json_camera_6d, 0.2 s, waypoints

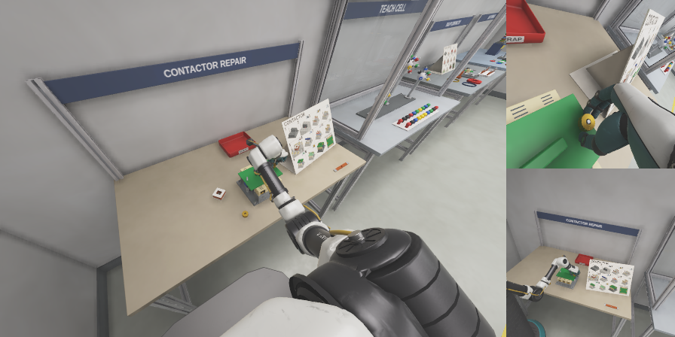R 100 -17 838, -1 69 72, 46 -64 62, 28, tips 14 25 124, 24 68 125, 7 69 125, -10 43 55, -22 42 50. Base. Head -32 46. Camera 709, 0 -69 -72
{"arm": {"position": [0.100, -0.017, 0.838], "rotation": [-0.885, -0.344, 0.313, 0.465, -0.637, 0.615], "gripper": 0.028, "thumb": [0.014, 0.025, 0.124], "index": [0.024, 0.068, 0.125], "middle": [0.007, 0.069, 0.125], "ring": [-0.010, 0.043, 0.055], "little": [-0.022, 0.042, 0.050]}, "base": [0.000, 0.000, 0.000], "head": [-0.550, 0.801]}

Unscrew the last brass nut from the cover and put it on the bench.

{"arm": {"position": [0.100, -0.018, 0.839], "rotation": [-0.531, -0.610, 0.589, 0.848, -0.380, 0.371], "gripper": 0.028, "thumb": [0.014, 0.025, 0.124], "index": [0.024, 0.067, 0.125], "middle": [0.006, 0.070, 0.125], "ring": [-0.011, 0.044, 0.055], "little": [-0.021, 0.041, 0.051]}, "base": [0.000, 0.000, 0.000], "head": [-0.549, 0.801]}
